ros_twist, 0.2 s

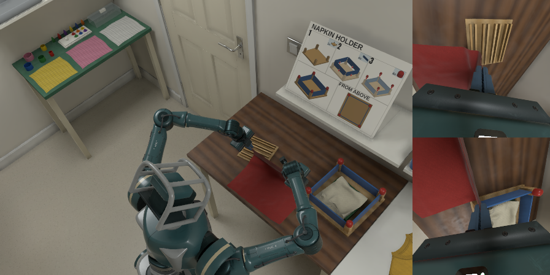R 573 -165 889, 36 0 -93, 93 1 36, 2. L 566 136 891, 35 -12 -93, 93 1 36, 2. Base. Camera -168 -658 2369, 33 53 -78, 73 -67 -14

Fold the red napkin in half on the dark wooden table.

right_twist: {linear: {x: -0.086, y: -0.002, z: 0.004}, angular: {x: -0.03, y: -0.14, z: 0.03}}
right_gripper: {position: 0.000}
left_twist: {linear: {x: -0.097, y: -0.006, z: 0.007}, angular: {x: -0.02, y: -0.13, z: 0.02}}
left_gripper: {position: 0.005}
cmd_vel: {linear: {x: 0.000, y: 0.000}, angular: {z: 0.00}}
